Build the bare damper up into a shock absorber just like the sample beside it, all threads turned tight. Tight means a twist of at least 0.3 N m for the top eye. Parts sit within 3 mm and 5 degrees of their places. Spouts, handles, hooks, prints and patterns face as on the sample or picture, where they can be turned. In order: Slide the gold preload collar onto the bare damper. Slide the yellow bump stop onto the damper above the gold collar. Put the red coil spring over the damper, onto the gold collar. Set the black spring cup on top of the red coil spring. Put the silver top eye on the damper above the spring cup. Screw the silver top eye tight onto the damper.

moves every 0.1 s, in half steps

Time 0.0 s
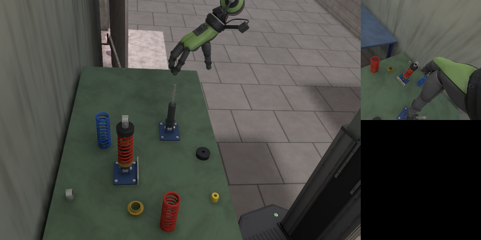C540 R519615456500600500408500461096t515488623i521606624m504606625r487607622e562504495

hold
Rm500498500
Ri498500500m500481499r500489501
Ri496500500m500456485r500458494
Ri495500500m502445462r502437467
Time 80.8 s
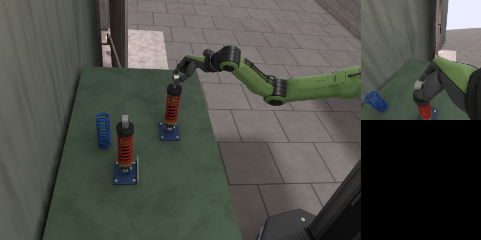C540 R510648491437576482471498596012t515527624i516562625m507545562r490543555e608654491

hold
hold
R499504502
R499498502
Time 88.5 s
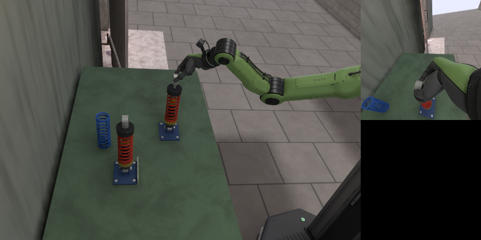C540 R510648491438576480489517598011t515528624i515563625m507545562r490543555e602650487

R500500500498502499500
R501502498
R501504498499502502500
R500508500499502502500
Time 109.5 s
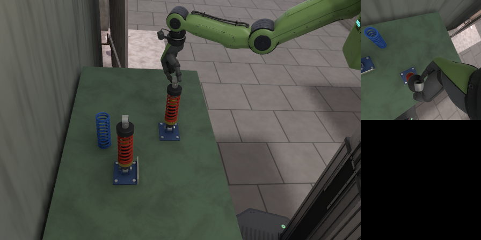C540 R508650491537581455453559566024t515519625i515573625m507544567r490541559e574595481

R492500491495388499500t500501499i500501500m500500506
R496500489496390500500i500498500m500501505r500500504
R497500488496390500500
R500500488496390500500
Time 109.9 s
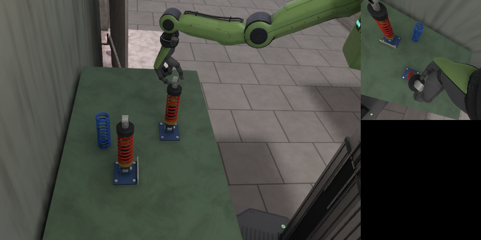C540 R508650490561579501421561500023t516520624i515574625m507544574r490540566e569589479

R502500487496388500500
R505500488497388502500t500503500i500496500
R507500489497388502500t500504500i500495500
R511500491497390502500i500495500
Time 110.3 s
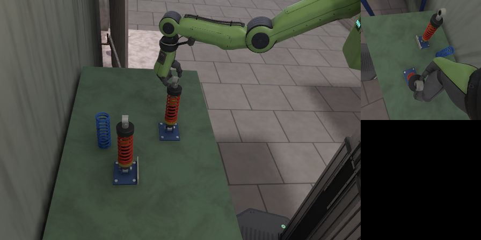C540 R508650490540581543447559438019t516523624i515570625m507544574r490540566e570591475

R510500494498402504500t500503500i500495500
R510500497498418504500t500503500i500495500
R507500500498450501500t499503500i500495500
R502500503500490500500t499503500i500500499
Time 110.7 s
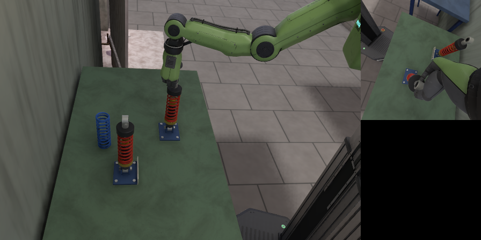C540 R509650489513582555481557420014t515526624i515567626m507544574r490540566e574596472

R498500504501530497500t499504500i500500499
R494500506502562496500t500502500i500494499
R490502506502588496500t501506499i501487498m500500498r500500498
R491500508502604496500t502511497i502482496m500500497r500500497
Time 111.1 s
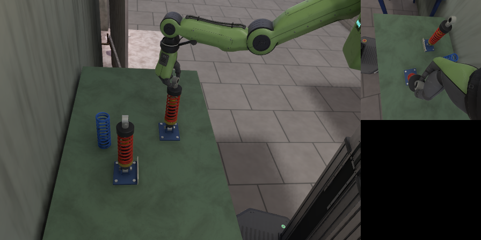C540 R508650490536581546452558434013t514527624i515566626m507544574r490540565e570592474

R493500511503610498500t503513496m500500497r500500497
R496500514504610500500m500500497r500500497
R499500514504610500500i502486496m500500497r500500497
R501500513504612500500m500500497r500500497
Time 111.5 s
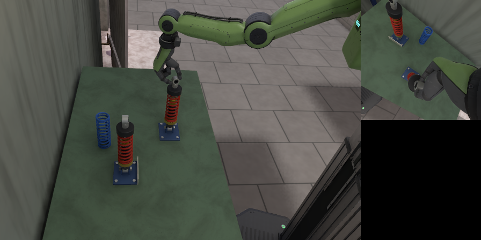C540 R508651490560580500420560500013t515526624i515564625m507544569r490540561e569589478

R505500513504612500500m500500497r500500497
R507500512504608500500
R508500509504596500500m500500497r500501498
R509500507503580501500t502511497i502490497
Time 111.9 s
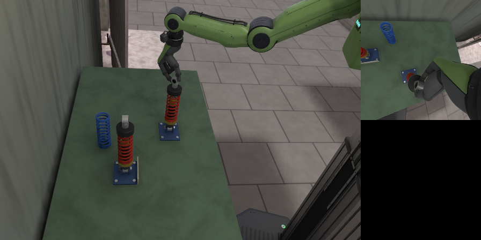C540 R508651491544581461443559557013t515526624i515564625m507544565r490541558e573593480

R506498503503546501500t501504499i501496499m500500501r500500501
R502500499500506500500t500499500i500501500
R498500497498462497500t500498500i500502500
R496500493496426498500t500497500i500503500
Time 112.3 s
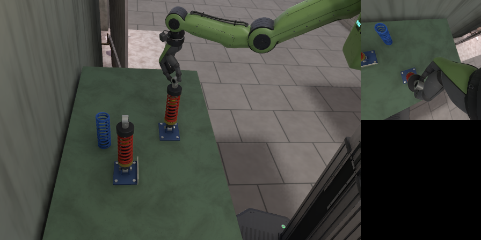C540 R508650491547580464439559553016t515525624i515567626m507544567r490540559e574594480

R494500490496402498500t500496500i500503500
R495500487495390499500t500495500i500507500m500500502r500500503
R498498485496388500500t500497500m499499505r500500505
R501500486496386500500m499500506r500500505
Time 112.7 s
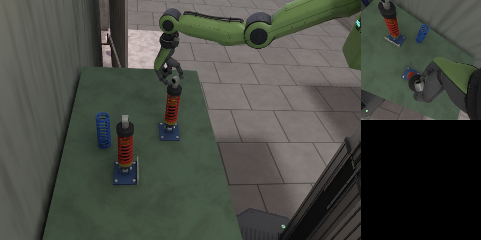C540 R508651490561580501420561499023t515520624i515573626m507544569r490540562e569589478

R505500488496386500500i500501500r500500504
R506498490497384502500i500499500
R508500490496386505500m500500501
R512500493498386504500
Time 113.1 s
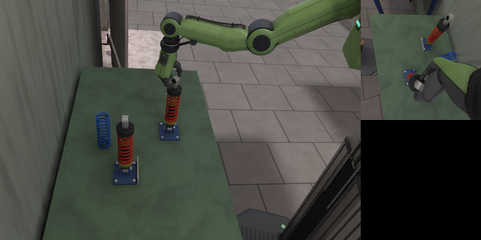C540 R509651490532582548455558432024t515520624i515574626m506544573r490540566e571592474

R513500495498386504500m500500501
R513500499498386504500t500503501i500495500
R513500502500386504500t500504501i500494500
R512500505500388504500t500505500i500494500
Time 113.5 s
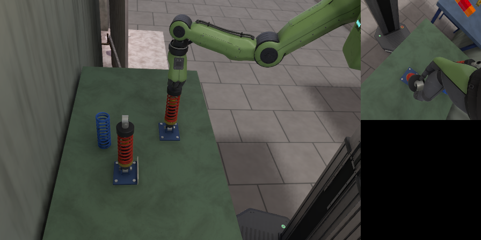C540 R509650489489582556513557419020t515522625i515570626m506544574r490540566e578600470

R511500507502398503500t500506500i500494500
R507500508502414503500t500501500i500494500
R503502505501450502500t500501499i500498499
R500502504500488500500t500506498i500493498m500500499
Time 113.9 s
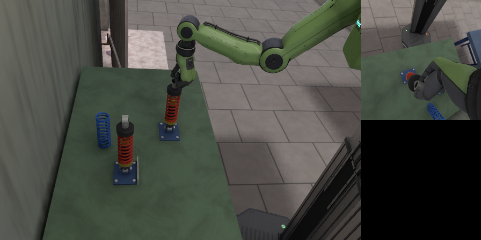C540 R510651489457581539555558441015t515525624i515566626m506544574r490540566e583605470

R497500502499530498500t500508498i501492498m500500497r500500498
R493500500498566497500t500508498i501492498r500500497
R489500497500594496500t502509498i502490497m500500497r500500497
R487500498500610496500t503509498i501489497m500500497r500500497
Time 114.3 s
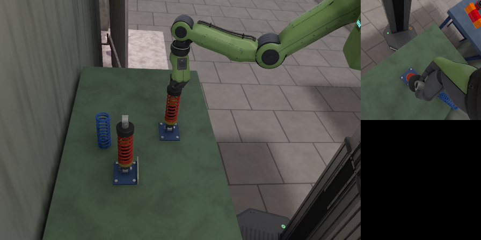C540 R509651489485582555519557420013t513527624i516565625m506544571r490540563e579601470

R486500499501616495500t503510498i501488497m500500497r500500497
R486500504501618495500t503511498i501487497m500500497r500500497
R487500505502620496500t503513497i502487496m500500497r500500497
R489500509503620498500
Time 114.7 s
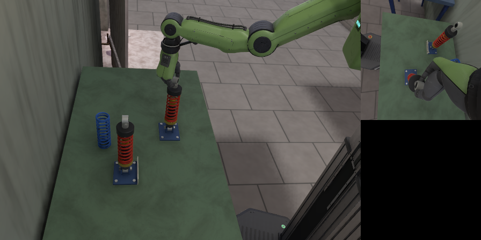C540 R508651489536581546453558434012t514527624i515565625m506544567r490540559e571593473

R491500512505618497500i502486496m500500497r500501498
R494500513505618497500
R497500515504618500500
R500500516504618500500i502487496m500501498r500501499
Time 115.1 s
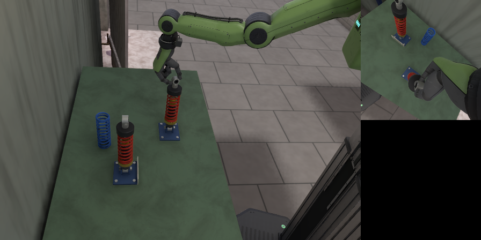C540 R508651490560580503420560496013t515527624i515565625m506544564r490541557e568588477

R504500514504618500500
R505500513505614501500
R509500511505604501500r500501499
R510500508503586501500
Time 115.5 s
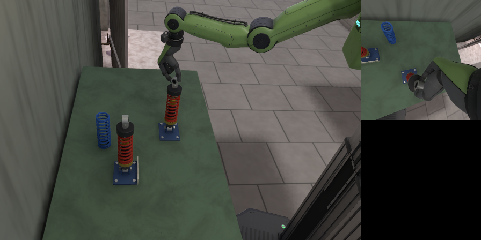C540 R508651491544581461442559557013t515527624i515564625m506545563r490543556e573593480

R505500504502550499500
R503500501500518500500
hold
hold
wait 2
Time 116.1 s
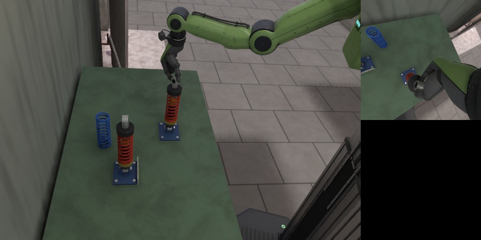C540 R508651491538581456451558565013t515527624i515564625m506545563r490543556e575595480

hold
R501500497
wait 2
R501500497499498498500t501507499i501494499
R501500497499490498500t500501500i500499500
R497500495499458498500t500498500i500501500
R495500491496424498500t500497500i500502500
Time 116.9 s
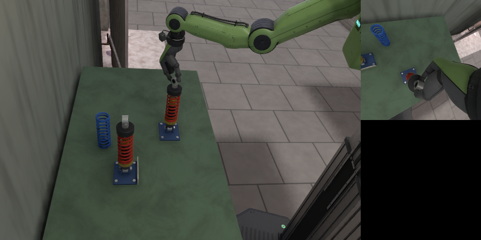C540 R508651491544581461443559557015t516526624i515566625m506545563r490543556e573593480

R496500489496402498500t499496500i500503500
R496500486495390499500t499495500i500505500m500499503r500499502
R498500485496384500500t500496500i501506500m500499507r500498506
R501498486496382500500t500498500m500498507r500497507
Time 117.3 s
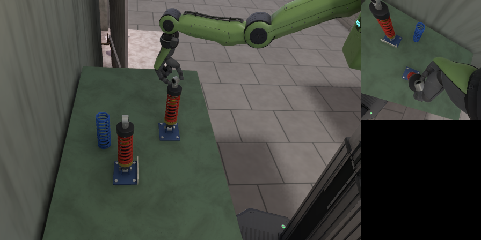C540 R508651490561579496421561506021t515521624i515571625m506544564r490542557e569589478

R505498488495382503500i500502500m500500506r500498506
R506498490495382503500m500500505r500500504
R509500492497382502500r500500503
R512500493498382504500
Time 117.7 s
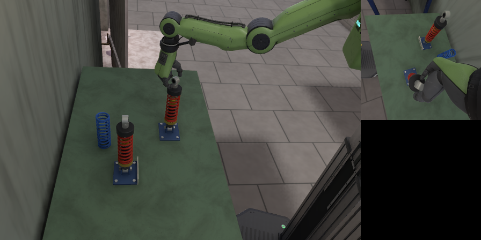C540 R509651490541581542445559441024t515520624i515574625m506543573r490540564e571592474

R513500495498384504500
R513500499499384505500t500504500i500496500m500500501
R514500504500384504500t500505500i500495500
R513502506500386504500t500505500i500495500
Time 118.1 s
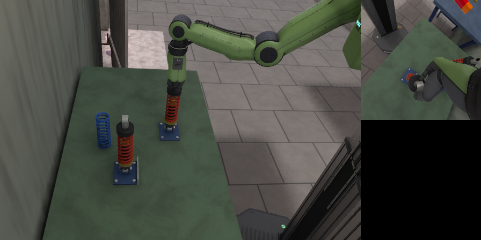C540 R510651489485582555517557419020t515522624i515571625m506543574r490540566e578601470

R509500507502394503500t500499500i500495500
R509500507502412503500t500498500i500495500
R505500504501448502500i500495500
R500502504500488500500i500495500
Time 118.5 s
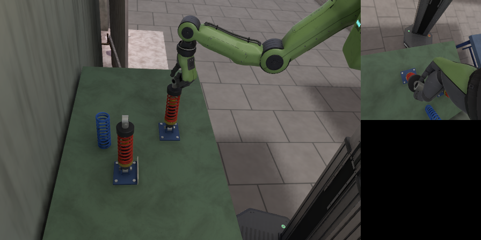C540 R510651489454581536560559445017t515522625i515566626m506543574r490540566e584605470

R496500500499532498500i500495500
R492500498499568498500t500505499i500496499m500500499
R486500496498594497500t500509499i501493498m500500498r500501498
R485500497500612496500m500500497r500500497
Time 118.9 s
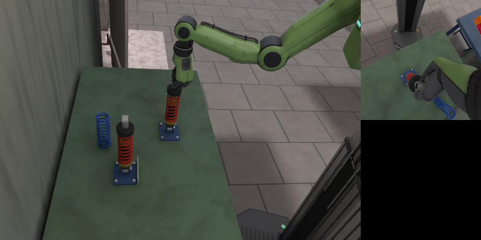C540 R510651489474582551533557425015t514524624i515565626m506543573r490540565e580602470

R483500498500620496500t501506499i501493498m500500497r500500497
R482500501501620495500i501491497m500500497r500500497
R484500505502620496500t502507498i501490497m500500497
R486500508502620496500t502509498i501489497m500500497r500501497
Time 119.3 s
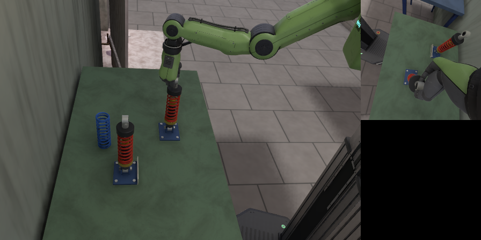C540 R509651489527582551464558426014t515525624i515564625m507543570r490540561e572594472

R488500512505620497500t502510498i502488497m500500497
R492500514505620497500t501511497i502487496m500500497r500501498
R496500516506622499500t501512497i502486496m500500497r500501498
R500500516504620500500m500500497r500501498
